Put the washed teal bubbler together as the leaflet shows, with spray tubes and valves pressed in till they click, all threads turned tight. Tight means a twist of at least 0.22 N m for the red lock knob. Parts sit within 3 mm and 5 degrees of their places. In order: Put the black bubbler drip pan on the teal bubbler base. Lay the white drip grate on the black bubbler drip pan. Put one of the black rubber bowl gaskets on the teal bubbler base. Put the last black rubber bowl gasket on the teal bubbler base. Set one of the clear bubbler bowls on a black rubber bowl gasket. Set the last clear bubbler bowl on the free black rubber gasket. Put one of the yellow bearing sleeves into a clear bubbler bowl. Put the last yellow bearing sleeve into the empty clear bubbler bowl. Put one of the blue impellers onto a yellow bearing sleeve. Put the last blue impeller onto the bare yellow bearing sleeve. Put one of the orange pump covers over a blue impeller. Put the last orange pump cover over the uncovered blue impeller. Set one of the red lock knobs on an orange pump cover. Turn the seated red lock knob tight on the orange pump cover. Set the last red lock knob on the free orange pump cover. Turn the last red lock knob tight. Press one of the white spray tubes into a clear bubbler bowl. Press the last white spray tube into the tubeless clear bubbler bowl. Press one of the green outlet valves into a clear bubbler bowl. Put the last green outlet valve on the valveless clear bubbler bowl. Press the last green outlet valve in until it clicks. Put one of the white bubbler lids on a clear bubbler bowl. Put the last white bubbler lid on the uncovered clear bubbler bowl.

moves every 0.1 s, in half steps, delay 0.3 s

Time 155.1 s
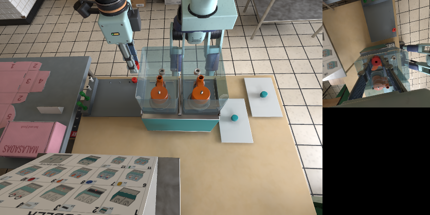C566 R471598331499600500492500600030e517518406

R537562480500450498500
R531558484500460498500
R524548487500468500500
R519536492500474500500
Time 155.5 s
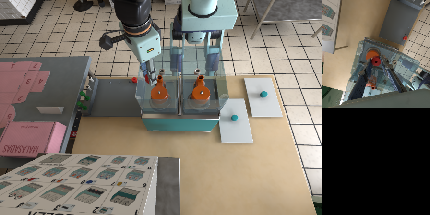C566 R483608324499600500442500582030e518519404

R509518496498486500500
R504506499
R500498500500500500500
R500500500
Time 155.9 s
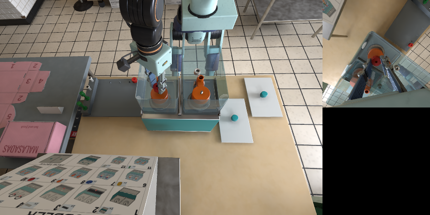C566 R488617322499600500425500567030e517521401

hold
R500500500500498500500
R500500500500482500500
R500502502500466500500
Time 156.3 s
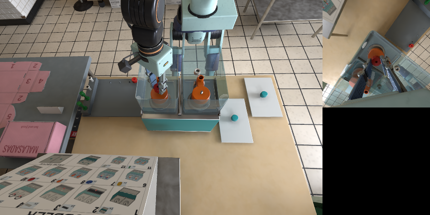C566 R488618321499600500425500566030e517521401

R498504502500468500500
R498504502500478500500
R500510500500488500500
R500518500
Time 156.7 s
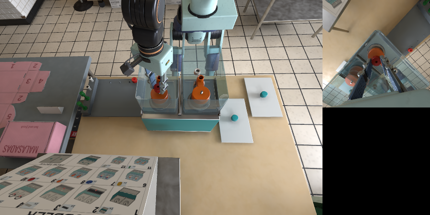C566 R488618322499600500417499556030e516521401

R500522500
R500520500
R498516500
hold
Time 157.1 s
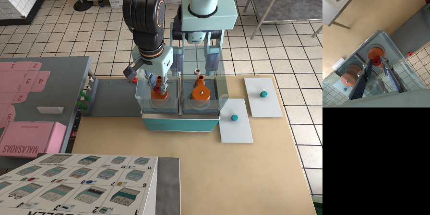C566 R488620322499600500411500547030e515521401

hold
R498506500500548500500
R500506500500596500500
R500506500500612500500e530498488
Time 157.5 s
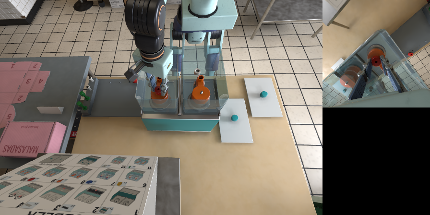C566 R488622321499600500412499547030e515522400

R502506500500616500500
R502506500500614500500
R502506500500616500500
R502506500500614500500
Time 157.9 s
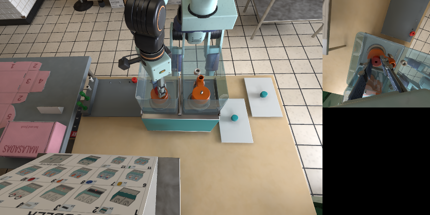C566 R488622321499600500459500591030e519522399

R502506500500614500500
R502506500500618500500
R502506500500618500500
R502506498500616500500
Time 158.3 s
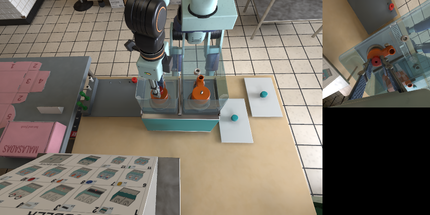C566 R488622321499600500542501591030e523521397

R504506497500616500500
R504506497500616500500
R504506497500614500500
R504506497500614500500
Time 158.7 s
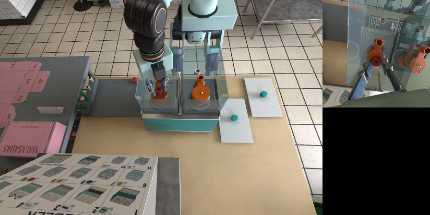C566 R488622321499600500596501527030e528522394

R504506497500616500500
R504506497500616500500e529512480
R501506496500616500500
R501506496500616500500
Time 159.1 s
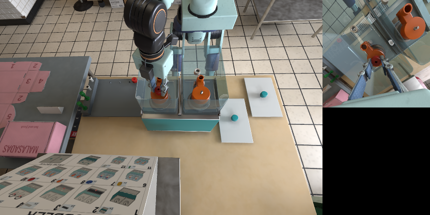C566 R488622321499600500583501445030e532523392

R501506496500616500500
R501506496500614500500
R501506496500614500500
R501506496500616500500
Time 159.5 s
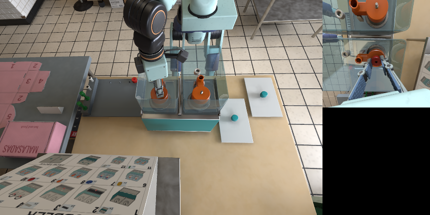C566 R488622322499600500512500401030e538525389

R501506496500616500500
R501506496500616498500
R501506496500614498500e530520478
R501508496500618500500
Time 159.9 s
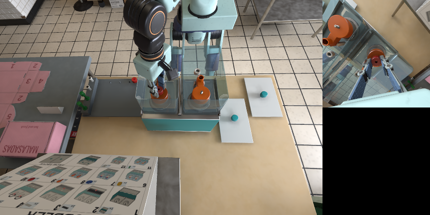C566 R488622322499600500433499426030e543527386

R501506496500618500500
R501508496500616500500
R501508496500606500500
R501506496500570500500
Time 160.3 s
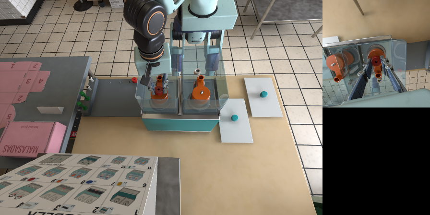C566 R488622322499600500400499491030e549530382

R501506496500524500500
hold
hold
R501506496500500498511
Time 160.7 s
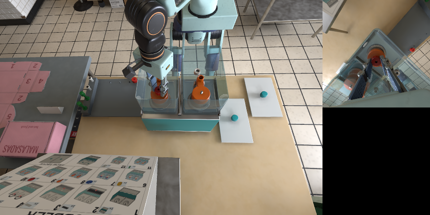C566 R488622322499600500419499558030e553534379

hold
hold
hold
R500500500500476500500
R500500500500430500500
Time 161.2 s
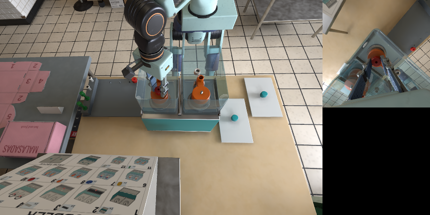C566 R488623322500600500420500560037e553535378

R500498500500396500500
R498498500498386500500
R500500498498388500500
R500500500500386500500
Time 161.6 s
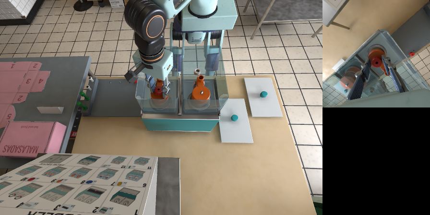C566 R488623321500600500408500539041e551533379

R500500500500386502500e480488514
R500500500500386500500
R500500500500386500500
R498498498500386500500
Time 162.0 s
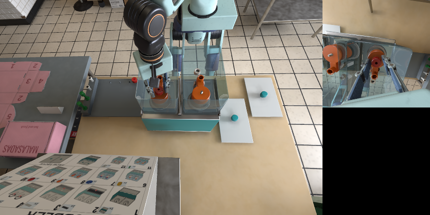C566 R488623321500600500410500456041e545529383

R500500500500388500500
R502500500500388500500
R502500502500388500500
R500500502500386498500
